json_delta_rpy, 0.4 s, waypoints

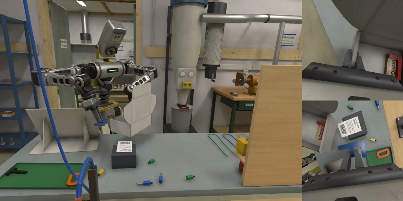R 441 -420 220, 28 19 -94, 56 -83 0, 13. L 472 -84 144, 57 4 -82, 5 -100 -1, 9. Base. Camera 1138 -992 550, -54 80 -25, 83 56 2

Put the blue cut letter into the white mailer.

{"right": {"position": {"x": 10.4, "y": 111.3, "z": 2.5}, "rotation": {"roll": 0.2, "pitch": -0.2, "yaw": 28.1}, "grip": 0.00}, "left": {"position": {"x": -0.4, "y": -0.1, "z": 0.9}, "rotation": {"roll": -0.3, "pitch": -0.1, "yaw": -0.3}, "grip": 0.00}, "base": {"forward": 0.1, "left": 0.0, "turn_left": 0.0}}
